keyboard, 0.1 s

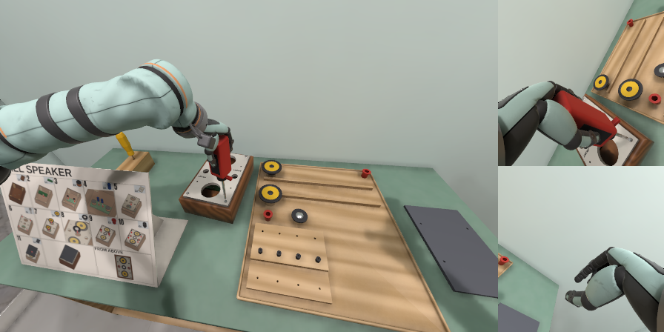R 528 207 238, 11 94 32, 32 -34 88, 9, tips 13 24 104, 13 55 106, 5 37 62. L -78 264 329, -4 100 1, -49 -1 -87, 36, tips 12 -14 104, 18 -63 105, 4 -63 105. Base. Head 9 29. Camera 522, -2 67 74, 100 4 0

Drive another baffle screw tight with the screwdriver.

L> f5 x15 thumb 2 0 1
